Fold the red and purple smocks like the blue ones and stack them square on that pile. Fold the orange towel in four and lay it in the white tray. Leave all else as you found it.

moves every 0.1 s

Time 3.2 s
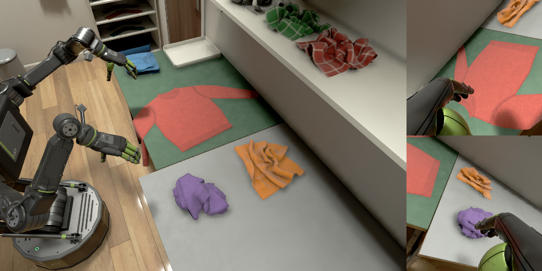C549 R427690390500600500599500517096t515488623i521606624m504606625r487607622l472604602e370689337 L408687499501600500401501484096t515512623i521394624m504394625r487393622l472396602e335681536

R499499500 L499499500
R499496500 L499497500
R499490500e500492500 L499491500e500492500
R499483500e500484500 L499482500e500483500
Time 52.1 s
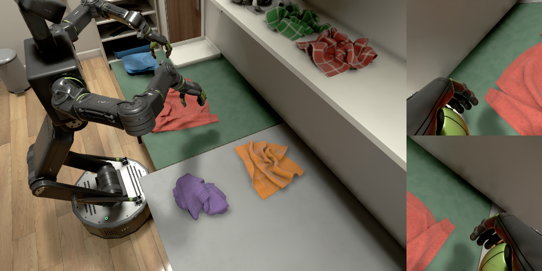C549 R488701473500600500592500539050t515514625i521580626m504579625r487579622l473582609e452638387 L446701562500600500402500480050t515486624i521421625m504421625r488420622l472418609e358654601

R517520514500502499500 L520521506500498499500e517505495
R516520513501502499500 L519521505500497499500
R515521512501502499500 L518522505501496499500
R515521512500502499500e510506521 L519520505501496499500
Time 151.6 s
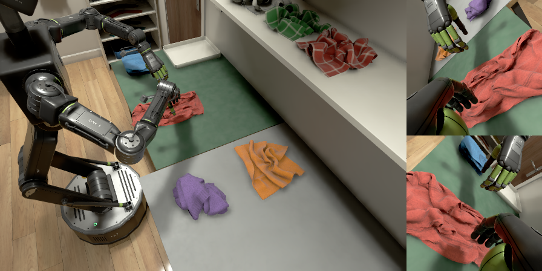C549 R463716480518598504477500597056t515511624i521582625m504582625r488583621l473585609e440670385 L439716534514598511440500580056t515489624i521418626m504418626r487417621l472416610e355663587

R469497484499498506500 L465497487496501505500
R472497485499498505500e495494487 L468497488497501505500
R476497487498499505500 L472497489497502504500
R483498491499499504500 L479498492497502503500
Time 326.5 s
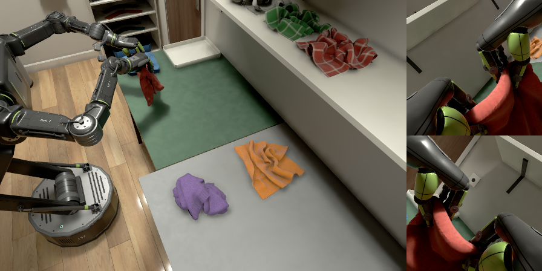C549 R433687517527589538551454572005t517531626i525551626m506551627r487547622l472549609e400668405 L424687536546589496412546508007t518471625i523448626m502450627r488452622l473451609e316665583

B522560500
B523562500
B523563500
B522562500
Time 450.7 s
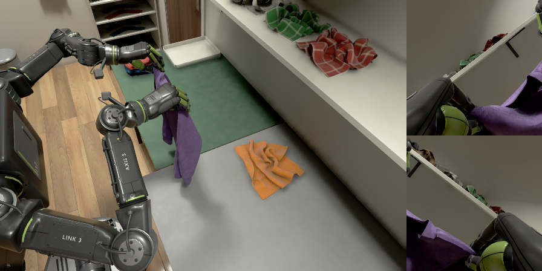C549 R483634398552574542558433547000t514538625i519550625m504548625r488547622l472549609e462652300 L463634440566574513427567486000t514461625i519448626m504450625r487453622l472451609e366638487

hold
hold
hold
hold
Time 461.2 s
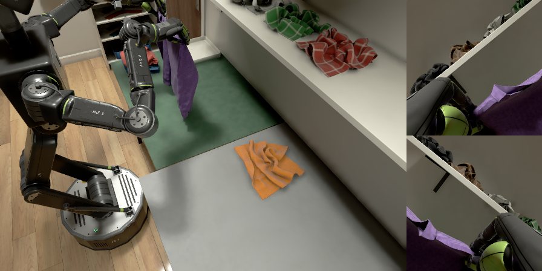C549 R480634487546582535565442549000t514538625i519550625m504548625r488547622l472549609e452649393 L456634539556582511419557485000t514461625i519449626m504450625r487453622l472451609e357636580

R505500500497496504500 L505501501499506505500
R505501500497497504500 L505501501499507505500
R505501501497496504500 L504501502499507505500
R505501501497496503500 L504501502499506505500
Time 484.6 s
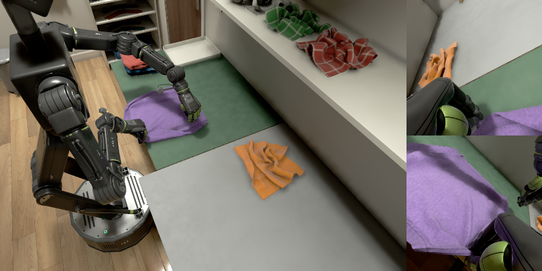C549 R425742460508599507579490560000t514538625i519550625m504548625r488547622l472549609e419704367 L484728473502600498438503578000t513454623i520450625m504453625r488453622l473451609e410667538

L488483507499495500500
L489486507499496500500t503487495i500509496m500501497r500496500l500496500
L491490505499497499500
L494492503499498499500t504485494i499511495m500503497
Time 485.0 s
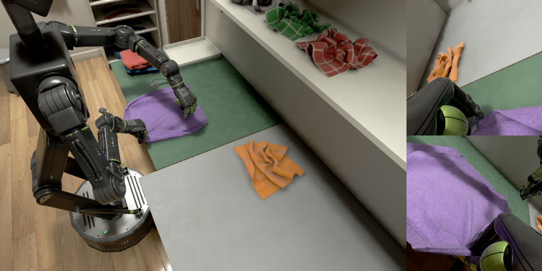C549 R425742460508599507579490560000t514538625i519550625m504548625r488547622l472549609e419704367 L479722475504600497433505574000t514453622i522449626m504451625r488451622l473449609e407664545

L496495502t503487495i498510496m501504498
L498498501t502497499i499505499m500501500
Lt501503500i499502499m500499500
Lt501504500i499502499
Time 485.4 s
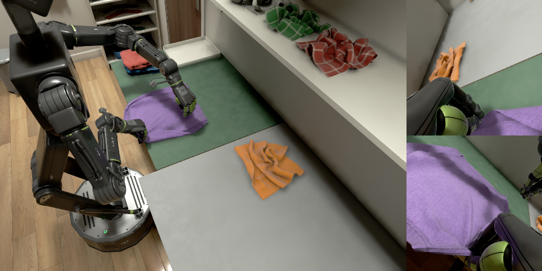C549 R425742460508599507579490560000t514538625i519550625m504548625r488547622l472549609e419704367 L479721476504600496432505573000t514454623i522448626m503450625r488449622l473447609e406664546

Lt501502500
L499499500500499500500
hold
L498499500500500500500i500502500
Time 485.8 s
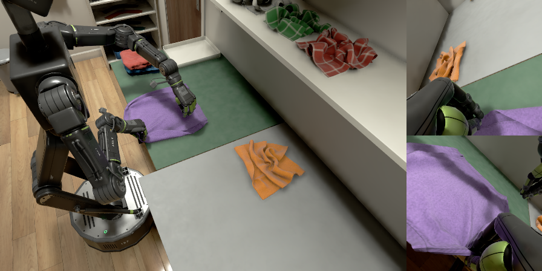C549 R425742460508599507579490560000t514538625i519550625m504548625r488547622l472549609e419704367 L479721476504600496432505573000t514456623i522448626m503449625r488449622l473447609e406664546

R498499502 B500499500
R497499504 Lm500501500 B500497500
R497499505 B500494500
R496499506 Lt500500499 B500492500
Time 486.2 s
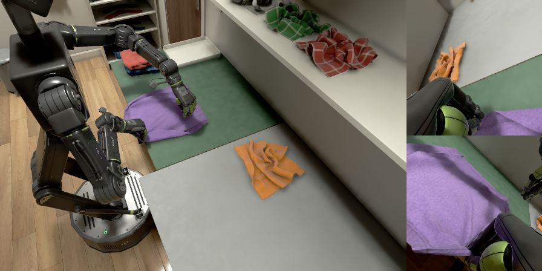C549 R425742460508599507579490560000t514538625i519550625m504548625r488547622l472549609e420705367 L479721475504600496432505573000t514456623i522449626m503450625r488449622l473447609e407664545

R496499507 B500491500
R495499509 B500489500
R494499512 B500487500
R493499513 B500486500
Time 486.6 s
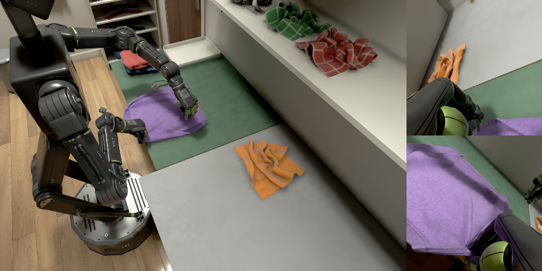C549 R425742460508599507579490560000t514538625i519550625m504548625r488547622l472549609e420708368 L481721470504600496432505573000t514457622i522449626m503450625r488449622l473447609e409664541

R493500512 B500486499
R493500513 B500485499
R493499514 Lm501501500 B500484500
R493499514 B500484500
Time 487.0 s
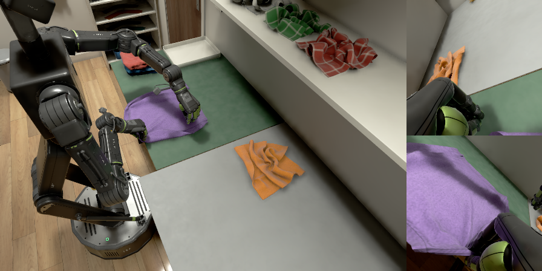C549 R425742460508599507579490560000t514538625i519550625m504548625r488547622l472549609e421712368 L484721464504600496432505573000t514457622i522449626m504450625r488449622l473447609e412664535

R493499513e499505516 Lt501499500 B500485500
R493498513e500505515 B500486500
R493499512 L499499501 B500487500
R494499511 Lt500499500 B500488500
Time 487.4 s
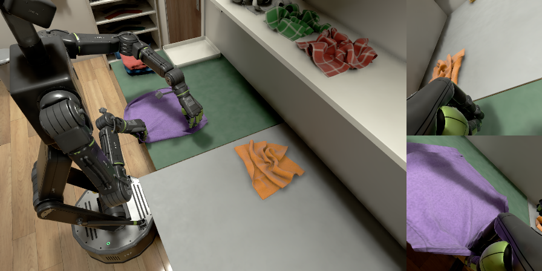C549 R425742459508599507579490560000t514538625i519550625m504548625r488547622l472549609e422714369 L487722458504600496432505573000t514457622i522449626m504451625r488449622l473447609e414664529

R494499509 B499489500
R495499508 B499491500
R496499506 B500493500
R497499504 B500495500
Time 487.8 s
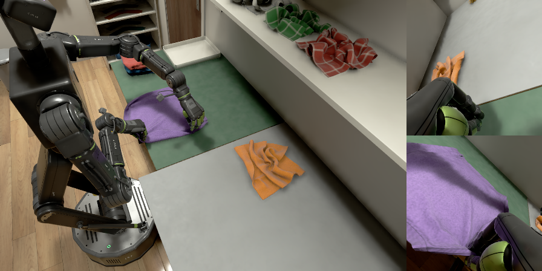C549 R425742459508599507579490560000t514538625i519550625m504548625r488547622l472549609e422716369 L488721454504600496432505573000t514457623i522449626m504451625r488449622l473447609e416664525

R498500503
hold
hold
hold
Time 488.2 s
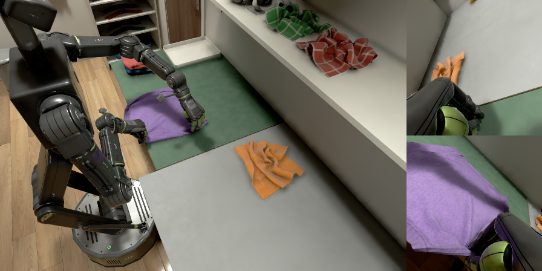C549 R425742459508599507579490560000t514538625i519550625m504548625r488547622l472549609e422716369 L489721454504600496432505573000t514457623i522449626m504451625r488449622l473447609e416664525

hold
hold
hold
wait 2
Lt500502500i500498500m500498500r500497500l499497500
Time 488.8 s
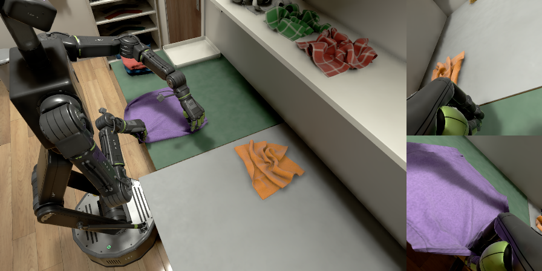C549 R425742459508599507579490560000t514538625i519550625m504548625r488547622l472549609e422716369 L489721454504600496432505573000t514457623i522449626m504450625r488449622l473447609e416664525

Lt500514502i502486503m500490501r500490501l497486502
Lt500530502i503470503m499470503r499472501l498476502
Lt500532501i501469501m500471501r500470500l502477501
Li499481498m500481498l502482499
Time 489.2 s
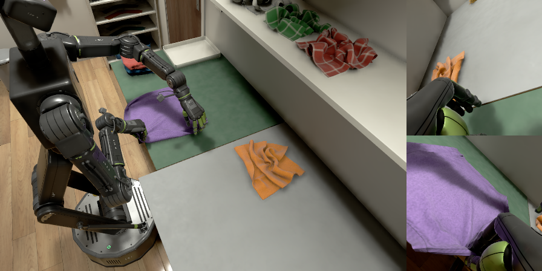C549 R425742459508599507579490560000t514538625i519550625m504548625r488547622l472549609e422716369 L489721454504600496432505573049t514487625i524422629m504422627r487421623l472422611e416664525

Lt501510499i498488496m500489497r501489498l501487498
Li498493498m500494499r500496499l500492498
Li499496499
hold
Lt500499501
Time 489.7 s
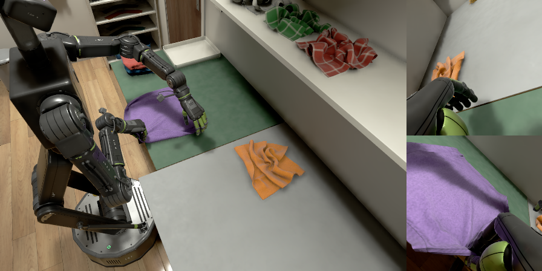C549 R425742459508599507579490560000t514538625i519550625m504548625r488547622l472549609e422716369 L489721454504600496432505573063t515493624i521414626m504415625r487414621l472412609e416664525

hold
hold
L501499502
L505500507498500498500
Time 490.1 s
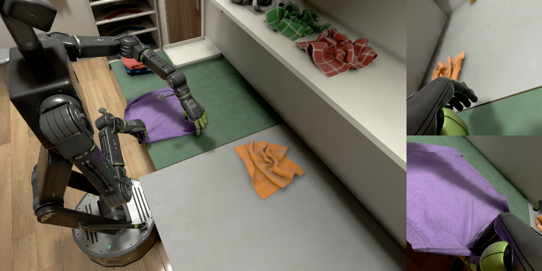C549 R425742459508599507579490560000t514538625i519550625m504548625r488547622l472549609e422716369 L489721455504600496432506573062t515492625i521414626m504415625r487414621l472412609e416664525

L510503513497499497500
L514506520496498496500
L515507521496499496500
L515509520496499496500
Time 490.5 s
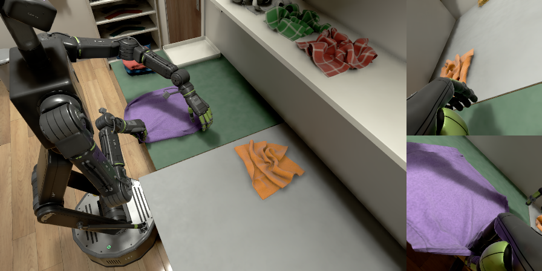C549 R425742459508599507579490560000t514538625i519550625m504548625r488547622l472549609e422716369 L496724463510599490431514571062t515491625i521414626m504415625r487414621l472412609e414668526

L513511517496499496500
L510512515497499497500
L508513512498499497500
L505514509499499498500
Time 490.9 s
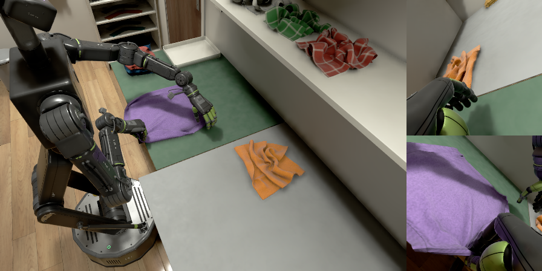C549 R425742459508599507579490560000t514538625i519550625m504548625r488547622l472549609e422716369 L501731469514598486431520570062t515491625i521414626m504415625r487414621l472412609e412674524

L503515506
L500516504500500499500
L498517502
L498518501
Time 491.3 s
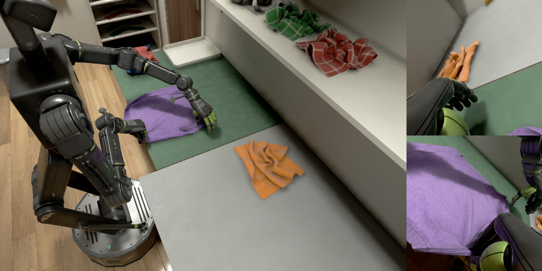C549 R425742459508599507579490560000t514538625i519550625m504548625r488547622l472549609e422716369 L501738471515598486431521569062t515491625i521414626m504415625r487414621l472412609e411678522

L498516501
L499511500
L499507500
hold
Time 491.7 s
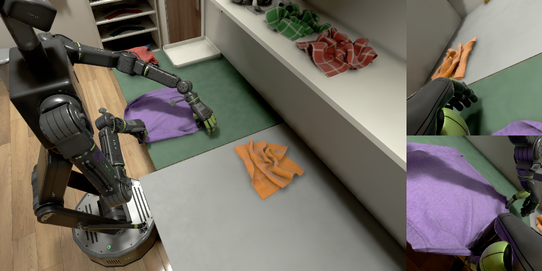C549 R425742459508599507579490560000t514538625i519550625m504548625r488547622l472549609e422716369 L501743471515598486431521569062t515492625i521414626m504415625r487414621l472412609e411681519

L498501500500500500500
hold
hold
L500501497e503498498
L502501493t501501499
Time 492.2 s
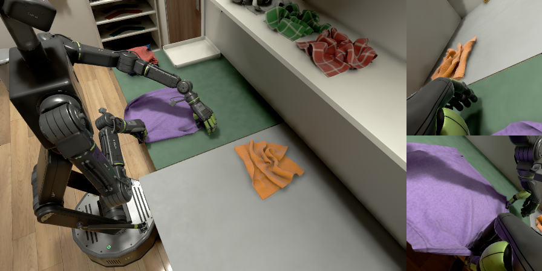C549 R425742459508599507579490560000t514538625i519550625m504548625r488547622l472549609e422716369 L502743471514598486431520569063t514493625i521414626m504415625r487414621l472412609e411681519

L503501488
L503501485t502497500
L503501484t502496500
L503501483
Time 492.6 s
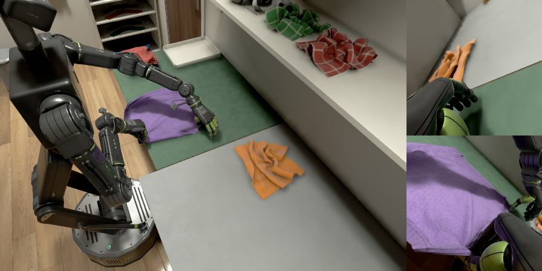C549 R425742459508599507579490560000t514538625i519550625m504548625r488547622l472549609e422716369 L504743465514598486431520569065t514495624i521414626m504415625r487414621l472412609e414680515

L503501483t502494501
L502500482
L502500483t503493501
L501501483t504492500
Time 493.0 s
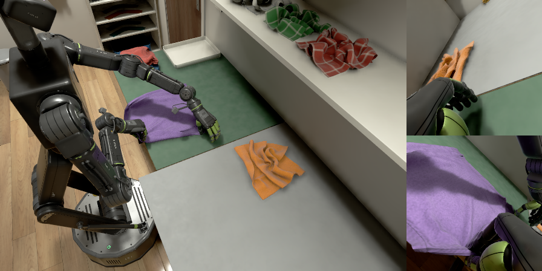C549 R425742459508599507579490560000t514538625i519550625m504548625r488547622l472549609e422716369 L505743459514598486431520569065t513494624i521414626m504415625r487414621l472412609e416680510

L500501484
L499500485t504492500
L499500488t504494500
L499500491
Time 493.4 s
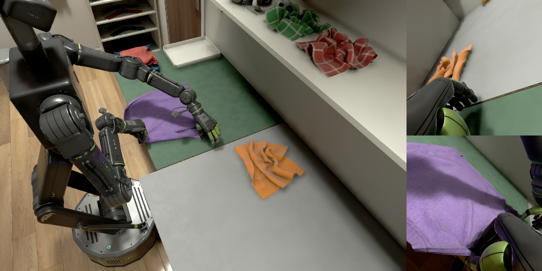C549 R425742459508599507579490560000t514538625i519550625m504548625r488547622l472549609e422716369 L506743453514598486431520569059t516489624i521414626m504415625r487414621l472412609e417680507

hold
Lt502498501
Lt501499501
Lt501500501
Lt500499500i500499500r500503500l500503500
L498496501500497500500t500495500i499502500m500502500r500505500l500505500
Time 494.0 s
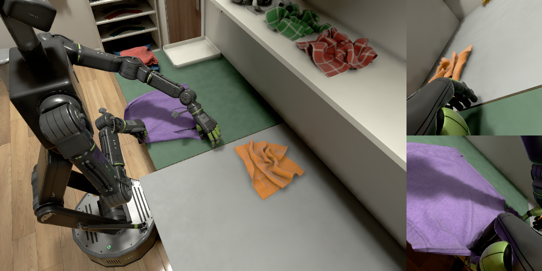C549 R425742459508599507579490560000t514538625i519550625m504548625r488547622l472549609e422716369 L506743453515598486431520569059t516489625i521414626m504415625r487415621l472413609e417680507

L497492502501493501500t499501500r500501500l500501500e502489512
L496487503501489501500t500494499i500504499m500503499r500503500l500503500e503482517
L495485505501487502500t499503500i500501500m500501500r500498500l500498500
L494487506501486502500
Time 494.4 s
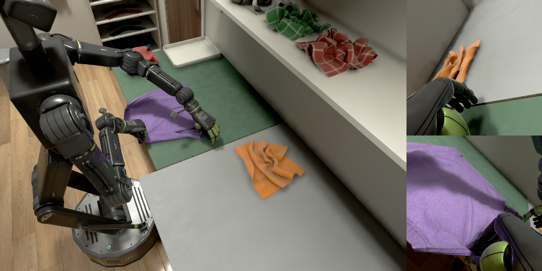C549 R425742459508599507579490560000t514538625i519550625m504548625r488547622l472549609e422716369 L505739454514598490421518559052t515485624i521417625m504418625r487418621l472416609e418674513

L494491506502485503500m500499500
L495495506501485503500
L496498506501485503500
L495500506501485503500
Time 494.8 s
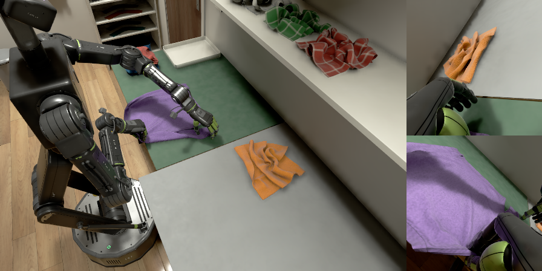C549 R425742459508599507579490560000t514538625i519550625m504548625r488547622l472549609e422716369 L503737457512599494409513540057t515489625i521416626m504417625r487416621l472414609e417673516

L495499506501485502500
L495498507501485502500
L495499508501485503500e500501499
L496499508501485503500
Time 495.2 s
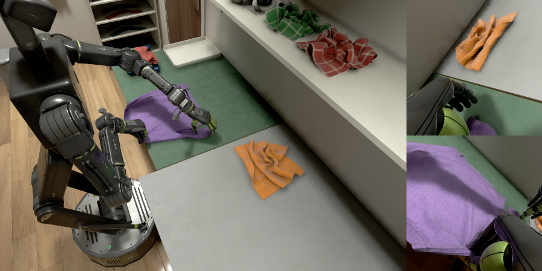C549 R425742459508599507579490560000t514538625i519550625m504548625r488547622l472549609e422716369 L501737461509600498402509518058t515489625i521416626m504417625r487416621l472414609e416676516

L495498508501486503500
L495498508501486503500
L495499509500486503500
L495499507500487502500
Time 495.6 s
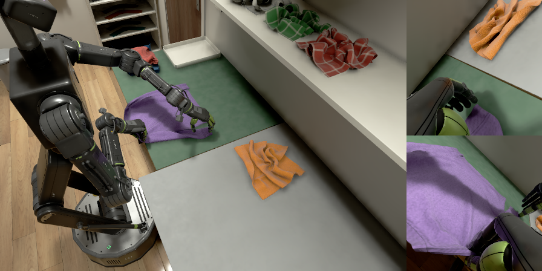C549 R425742459508599507579490560000t514538625i519550625m504548625r488547622l472549609e422716369 L499736465505600500400505496058t515489625i521416626m504417625r487416621l472414609e416677515

L495499507500488502500
L496499505500491502500
L498499503500495501500
L499499501500498500500
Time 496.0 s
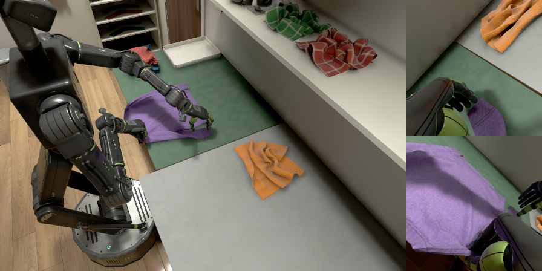C549 R425742459508599507579490560000t514538625i519550625m504548625r488547622l472549609e422716369 L498736467502600500402502482058t515489625i521416626m504417625r487416621l472414609e416678514

hold
hold
L499502500
L498506500
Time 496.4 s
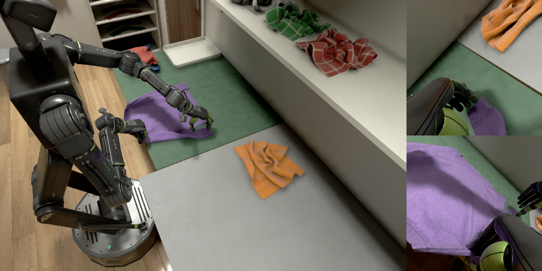C549 R425742459508599507579490560000t514538625i519550625m504548625r488547622l472549609e422716369 L498738467502600500402502481058t515489625i521416626m504417625r487416621l472414609e416678514

L498511501
L499513501
L499513500
L499511500
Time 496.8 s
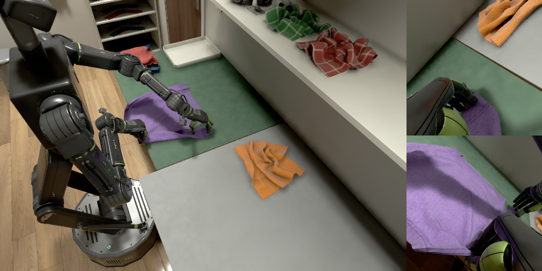C549 R425742459508599507579490560000t514538625i519550625m504548625r488547622l472549609e422716369 L498743468502600500402502481058t515489625i521416626m504417625r487416621l472414609e415681513

L499508501
L499505500
L498503500t500500499
hold
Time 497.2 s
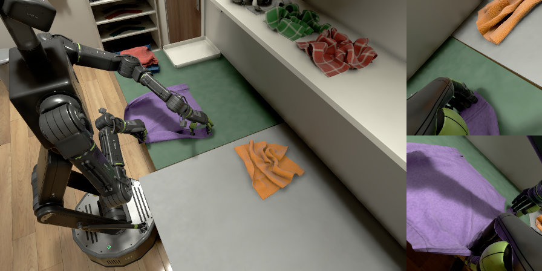C549 R425742459508599507579490560000t514538625i519550625m504548625r488547622l472549609e422716369 L498745467502600500402502481058t514489624i521416626m504416625r487416621l472414609e414682512

hold
Lt501501500
Lt501494500i500504499m500505500r500505500l500505500
Li500504500
Li500505500r500505500l500505500
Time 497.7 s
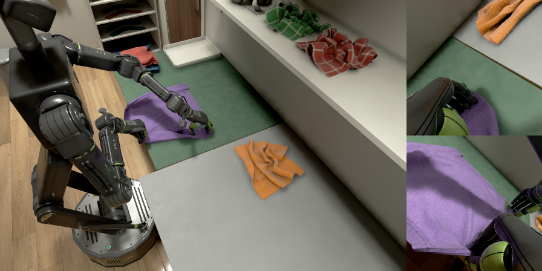C549 R425742459508599507579490560000t514538625i519550625m504548625r488547622l472549609e422716369 L497745467502600500402502481054t514489624i521419625m504420625r487420621l472419609e414682512

L499502501i500505500m500505500r500505500l500505500
Lr500505500l500505500
Li500505500m500505500r500505500l500505500
Lt500499500i500505500m500505500r500505500l500505500
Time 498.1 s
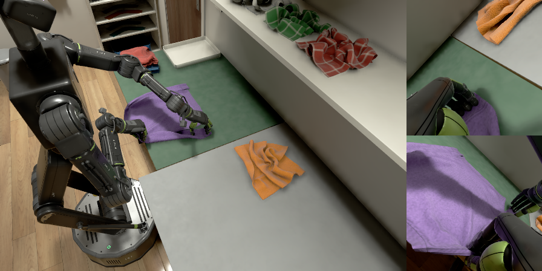C549 R425742459508599507579490560000t514538625i519550625m504548625r488547622l472549609e422716369 L498745468502600500402502481050t515488624i521423625m504424625r487426622l472425609e414682512

Li500505500r500505500l500505500
Li500505500m500505500r500505500l500505500
Li500505500m500504500r500505500l500505500
Li500506500m500505500r500505500l500505500
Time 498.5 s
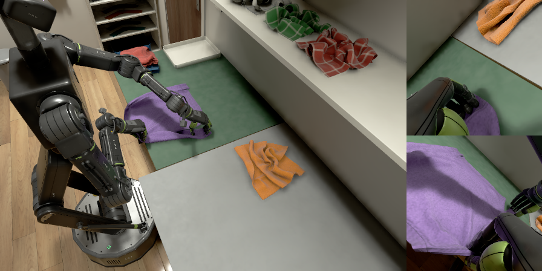C549 R425742459508599507579490560000t514538625i519550625m504548625r488547622l472549609e422716369 L498745468502600500402502481046t515489624i521426626m504429625r487433622l472431609e414682512

Lm500505500r500505500l501505500
Li500507499m500505500r500505500l501506500
Li500507499m500505500r500505500l500505500
Lm500505500r500505500l500505500
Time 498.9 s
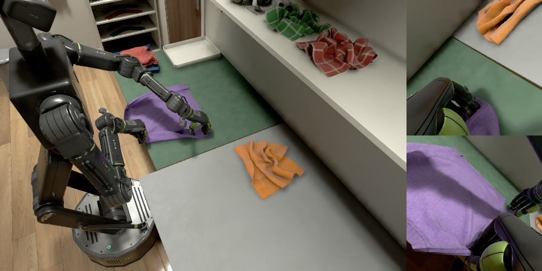C549 R425742459508599507579490560000t514538625i519550625m504548625r488547622l472549609e422716369 L498745468503600500402502481040t515489624i521432625m504435625r487439622l472438609e414682512

Li500505500m500505500r500505500l500505500
Li500504500m500505500r500505500l500505500
Li500504500m500505500r500505500l500505500
Li500505500m500505500r500505500l500505500
